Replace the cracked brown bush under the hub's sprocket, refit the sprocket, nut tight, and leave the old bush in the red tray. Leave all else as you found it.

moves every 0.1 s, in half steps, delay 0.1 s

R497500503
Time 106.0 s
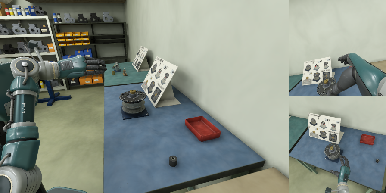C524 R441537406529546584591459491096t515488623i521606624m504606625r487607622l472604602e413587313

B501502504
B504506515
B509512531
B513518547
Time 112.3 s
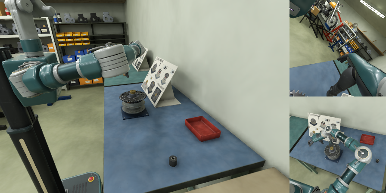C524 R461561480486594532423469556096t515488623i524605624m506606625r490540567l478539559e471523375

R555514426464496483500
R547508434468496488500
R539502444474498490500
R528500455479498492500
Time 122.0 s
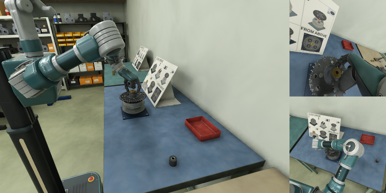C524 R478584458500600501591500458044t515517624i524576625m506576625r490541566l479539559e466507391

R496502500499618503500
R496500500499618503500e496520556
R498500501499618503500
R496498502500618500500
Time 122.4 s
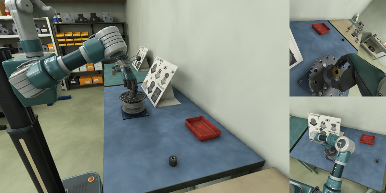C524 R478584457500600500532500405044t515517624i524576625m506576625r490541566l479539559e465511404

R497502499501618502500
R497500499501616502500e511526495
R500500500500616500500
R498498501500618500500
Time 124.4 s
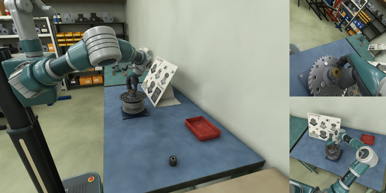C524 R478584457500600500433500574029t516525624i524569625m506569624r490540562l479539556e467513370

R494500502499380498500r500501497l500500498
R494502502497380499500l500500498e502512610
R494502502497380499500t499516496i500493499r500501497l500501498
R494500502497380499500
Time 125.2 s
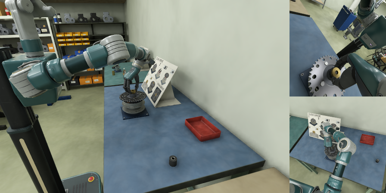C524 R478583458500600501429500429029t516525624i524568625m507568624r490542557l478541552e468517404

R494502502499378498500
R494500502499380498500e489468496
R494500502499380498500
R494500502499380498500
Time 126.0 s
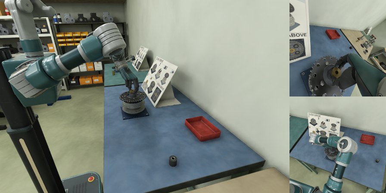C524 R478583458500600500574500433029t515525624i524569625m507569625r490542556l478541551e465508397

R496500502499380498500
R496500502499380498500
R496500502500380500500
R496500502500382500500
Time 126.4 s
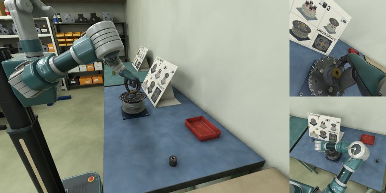C524 R478583458500600499600500509029t513525624i524568625m507570625r490543556l478542551e466508378

R498500501502392499500
R498500501501402497500
R498500501502412499500t501510498i499495499m500495499
R498500501502420499500t500502500i500499500m500499500
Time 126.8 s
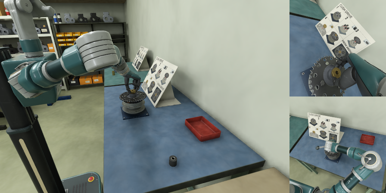C524 R478583457500600499567501574029t513525624i524568625m507570625r490543556l478542551e464514359

R499498503502432499500t500499500i500501500m500501500e498518479
R497500503502460499500t500499500i500502500m500502500
R497500503t499499500i500502500m500503500
Rt499499500i500503500m500503500
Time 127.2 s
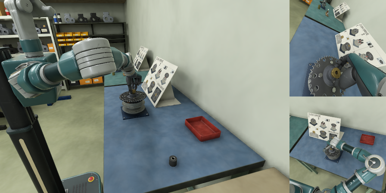C524 R478583458500600500528500596033t514522625i524569625m507571625r490543556l478542551e464517354

Rt499495500i500506500m500505500r500499502l500499501
Rt500495499m500503500r500497503l501498505
Rr500498506l500499503
Rt501498500r500499504l501498505
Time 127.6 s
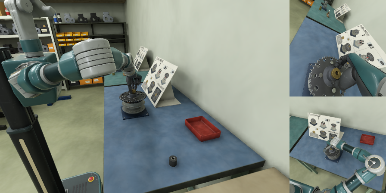C524 R478583458500600500528500596042t514519624i524575625m507575625r490542557l478541552e464518354

R496500500500516500500t501500500l501499504
R496500500500542500500r500500502
R496500502498568501500r500500502l500500502e502482519
R497498503500584500500l500500502
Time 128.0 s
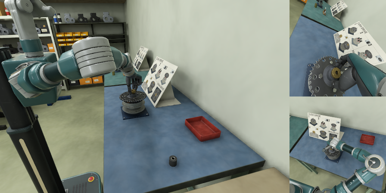C524 R478584457499600500539500592044t514517624i524576625m507576625r490541562l479539558e463516355

R497498503500594500500r500500502
R497498503500604500500r500500502
R495500504500612500500
R497500503500618500500r500500502e510474613
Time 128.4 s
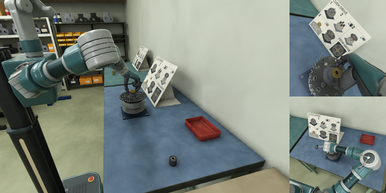C524 R478583457499600500586501551044t515517624i524576625m507576625r490541564l479539560e465512364

R496500502498618501500
R496500502498620501500
R496500500498618501500
R496500500498618501500
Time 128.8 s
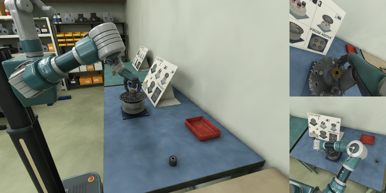C524 R478583458500600501593500464044t515517624i524576625m507576625r490541566l479539560e467509391

R496500500499618503500e494512581
R496502502499620503500e487502575
R496500502499618503500e484496564
R496500502499618503500
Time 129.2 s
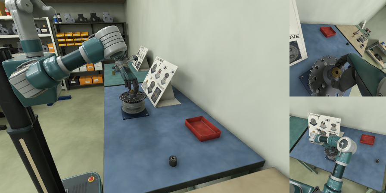C524 R478584457500600501547501412044t515517624i524576625m507576625r490541566l479539560e465510402

R496500502501618502500
R497500499501618502500e510530509
R499500498500616500500
R497498499500616500500
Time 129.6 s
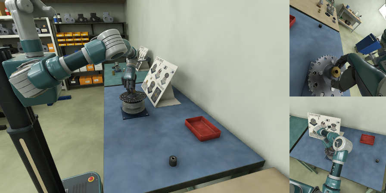C524 R478584458500600500468500405044t515517624i524576625m507576625r490541566l479539560e465514408

R497500499500616500500
R498498501501618502500
R498500501503618501500
R498498501502618499500
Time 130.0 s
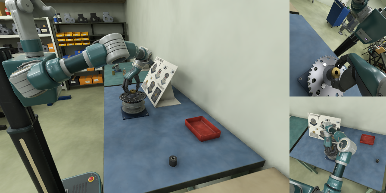C524 R478584458500600499409500458044t515517624i524576625m507576625r490541566l479539560e468517400

R497498499502616499500
R497498499502616499500
R497500499503618501500t500503500i500497500m499497500e483468401
R496498502502618499500t500509500i500491500m499492500
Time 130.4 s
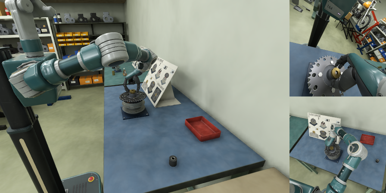C524 R478584458500600499407500536044t515517624i524576625m507576625r490541566l479539560e469515382

R496498502502614499500t500502500i500497500m500498500
R496498502504596498500t501506500i499498500m500498500r500500499l500500499
R496498502504568498500t501510498i499497499m500497499r500500497l500500497e476470460
R496498502501512497500t502518496i499492498m500492498l501500497
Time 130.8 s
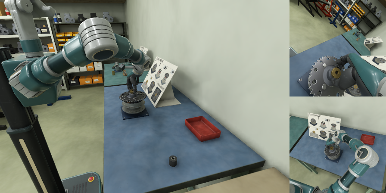C524 R478584458499600499458500591035t515522624i524571625m506571625r490541566l479539560e463505367

R494498502499458498500r500500497
R494500502499414498500t503516496i500492498m500493498r500500497l501501498
R494500502500392500500t501516496l500500498
R494500502500382500500r500500497l500500498
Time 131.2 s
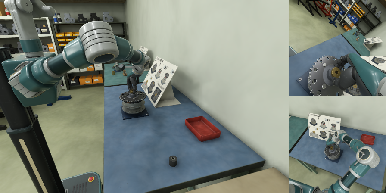C524 R478583457500600500445500583029t515525624i523569625m506568624r491541562l479539557e465510368

R494500501499380498500r499500497l500500498
R494500501499380498500l500501498
R494500501497380499500r500501497l500501498e501512608
R494500501497380499500
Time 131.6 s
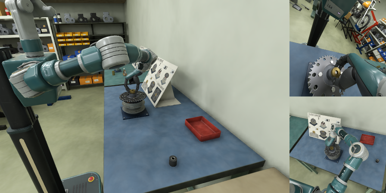C524 R478583458500600501402500518029t515525624i524569625m506568624r490540559l479540554e470518385

R494500501497380499500i499493499r500501498l500501498
R496500500497380499500e485496576
R496500500497380499500
R496500502497380497500m500495499r500501499
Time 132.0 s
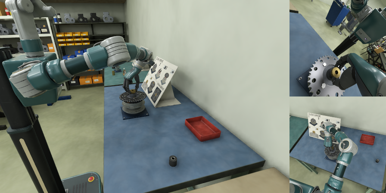C524 R478583458499600501419500441029t515525624i524569625m506568624r490541557l478541552e468518402

R496500502499380498500
R496500502499380498500e483462512
R496500502499380498500
R496500502498380496500
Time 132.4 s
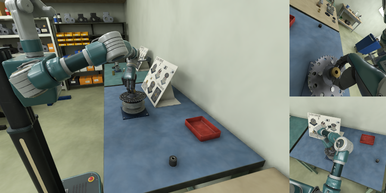C524 R478583458499600501487501401029t516525624i524569625m506568625r490542556l478541551e466514407

R499500503499380498500
R499500503499380498500t499515496i499491498m500494498r499501500e497470449
R499498503499380498500
R497498503501382497500
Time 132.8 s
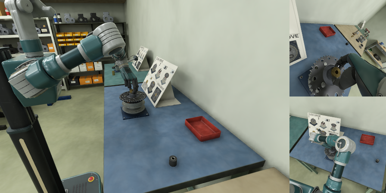C524 R478583457500600500564500423029t515526624i524569625m506569625r490542556l478541551e464507400

R497498503502382499500
R496498502500382500500e502500394
R496498502500382500500
R497498503499384498500
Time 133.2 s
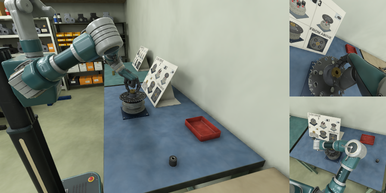C524 R478583457500600500600500494029t513526624i524569625m507569625r489543556l478541551e465505382

R497498503502386499500t503514497m500492498
R497498503502396499500e486522412
R496498502500408500500
R494498502499416498500t502510498i499496499m500496499e488510457
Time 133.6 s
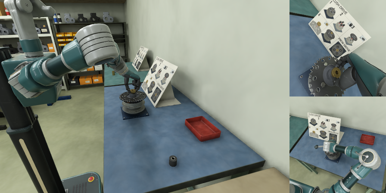C524 R478583457500600500576501565029t513525624i524569625m507568625r489543556l478541551e464510362

R495500504502422499500t499502500i500499500m500500499
R496498502502436499500t499500500i500501500m500501500
R496498502502464499500t499499500i500502500m500502500
Rt500499499i500503500m500503500
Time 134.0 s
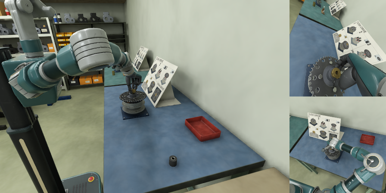C524 R478583458500600500533500594031t513523624i524569625m507569625r489543556l478541551e462513355

Rt500498499i500503500m500503500
Rt500495500i500505500m500505500r500499502l500499501
Rt501495500m500504500r500497504l501497503
Rt502497501i500503500r501497505l501498505
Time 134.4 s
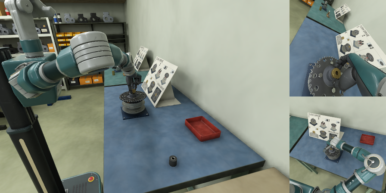C524 R478583458500600501528499596037t513521624i524573625m507573625r490543557l478541551e463514355

R496500502498514501500r500499506l501499503
R496500502498538501500m500501500r500500504l500500502
R496500502500562500500r500501503l500500502
R496500502500578500500r500500502e503478531
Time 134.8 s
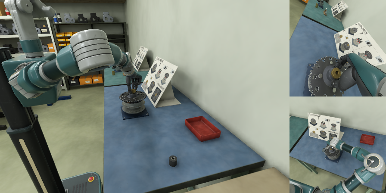C524 R478583458500600500538500593043t515517625i524576625m507576625r490540563l479539556e462512356

R496500502500588500500r500500502
R497500503500598500500l501500502
R497500503500608500500r500500501e509470592
R497498503500614500500
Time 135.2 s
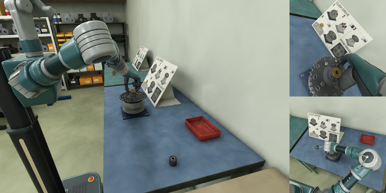C524 R478583457499600500583501556043t515518625i524576625m507576625r490540565l478539558e463507365

R497498503500616500500l500500501
R496500502498616501500e499488612
R496502502498616501500
R496500502498614501500
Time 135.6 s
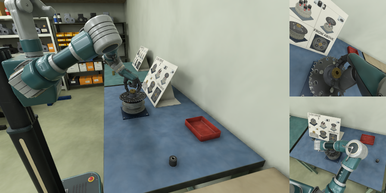C524 R478583458500600501598500481043t515518625i524576625m507576625r490540566l479539559e464503386

R496500500499614503500
R496500500499616503500
R496500500499616503500e500528561
R494502502499614503500
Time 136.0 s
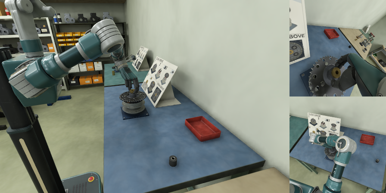C524 R478583458500600501556501417043t515518625i524576625m507576625r490540566l479539559e464506402

R496500502500614500500
R497500499500614500500
R499500498501614502500t500503500i500498500m500498500
R499500498501614502500t500509500i500492500m500493500e512524488
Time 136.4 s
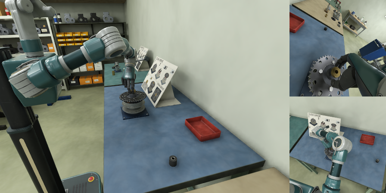C524 R478583458501600500480500402043t515518625i524576625m507576625r490540566l479539559e465512408

R497500499501612502500t500508500m500492500
R496498502500598500500t501506499i500498500m500498500
R497498499500576500500t501510498i499496499m499497499r500500497l500501498
R497500499500524500500t503517495i499494498m499495498l501500497
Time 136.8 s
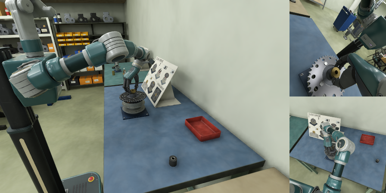C524 R478583458500600500418500442031t514523625i524570626m507569625r490540566l479539559e467516403

R497500499500468500500i499493498r500500497l501501497
R496500500500422500500t504518495i499492498m500494498r500500497l501501498e490496537
R496498500499396498500t503517496r500500497l501500498
R497498497499386498500i499491498l500500498
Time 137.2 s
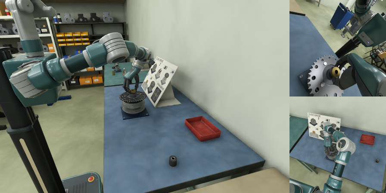C524 R478583458499600500424500435028t514526624i523570625m506568624r490540562l479540556e467516405

R497498499499384498500t501514497i500492499m500496499r500500497l500500498e487478516
R499498498499384498500t501515496i500491498m500495499l500500498
R500500500499384498500t501516496r500501497l500501498
R500500500499386498500i499491498l500501498e493468475
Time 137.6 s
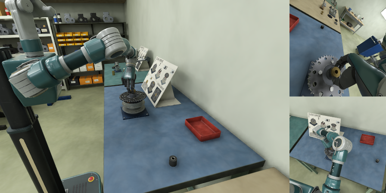C524 R478583458500600500492500400028t514526624i524570625m506568624r490540559l479540554e464511408

R501498502499386498500
R501498502500386500500
R501500502500386500500t503516496m500494498r500501499l500501499
R501498502502386499500
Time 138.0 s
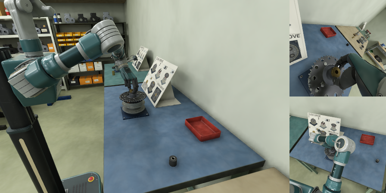C524 R478583457500600500565500424028t512526624i524569625m506569625r490541557l478541552e464505400

R500498504501386497500e501490408
R500498504501386497500t504516496r499501499
R500498504500386500500
R500498504500386500500e496522386
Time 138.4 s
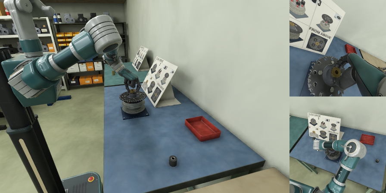C524 R478583457500600499600500493028t512526624i524569625m506568624r490542556l478542551e464504383

R500496504502386499500
R498494505502396499500e489524409
R497494503502408499500e486514434
R497494503500418500500
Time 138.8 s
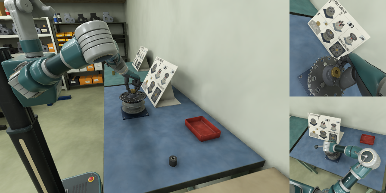C524 R478583457500600499577501564028t513525624i524569625m506568624r490542556l478542551e463508363

R497494503502424499500
R499496503502436499500
R499496503502460499500
hold
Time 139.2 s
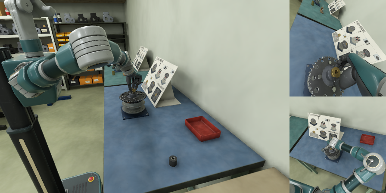C524 R479582457500600500534500594028t513525624i524569625m506568624r490542556l478542551e462512356

hold
hold
R496490502
R496480502500502500500
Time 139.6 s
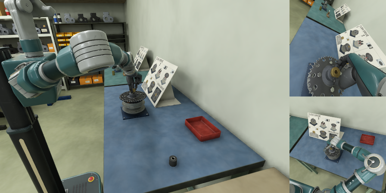C524 R479582457500600500527500596028t514525624i524569625m506567624r490542556l478542551e462513355

R496474500500510500500
R498478494498522501500t502511498i499494499m500498500r500501500e488474497
R498482481498542501500t502512497e480462494
R497484469500562500500t502514497i498492498m500497499e477466488
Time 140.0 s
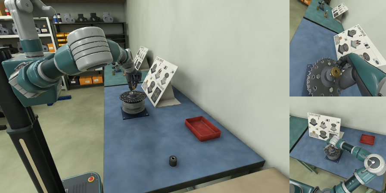C524 R479578457500600500534500594028t514526624i524569625m506568624r490543556l478542551e461510354

R497490449500582500500t502515496i498491498m500495498e483488477
R500496435500596500500t502516496i498490498m500494498
R501508423500604500500
R502518419500608500500i499490497
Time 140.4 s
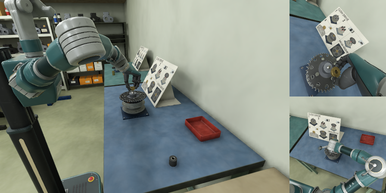C524 R479576448500600500576500565028t514526624i523570626m506568625r490543556l478542551e457506351

R501532417498608501500e504490520
R502544419498608501500e513494529
R500560419498606501500e521508539
R500576424498604501500e530526539
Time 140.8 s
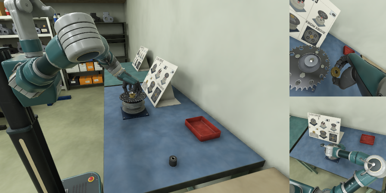C524 R480582431500600501600500497028t514526624i524570625m506568625r490543556l478542551e458504353

R499590433496594502500e535542541
R498600446496582502500e538554542
R497598464498562501500
R498588479498546501500
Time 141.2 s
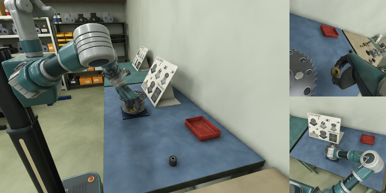C524 R480598418500600501578500437028t514526624i524570625m506568625r490543556l478542551e464511361

R498568490498528501500
R497550497500516500500
R496532502500508500500
R496524502t500512497i499493498m500496498
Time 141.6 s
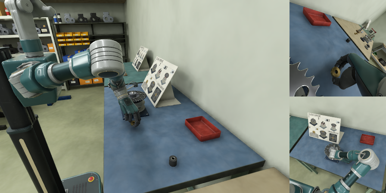C524 R480613415500600500561500421028t514526624i524570625m506568625r490543556l478542551e469521366

R498514501t500504499i500498499m500499499
R498508501t500499500i500501500m500501500e502514495
Rt501499500e501512493
R498502501t501498500i500502500m500502500
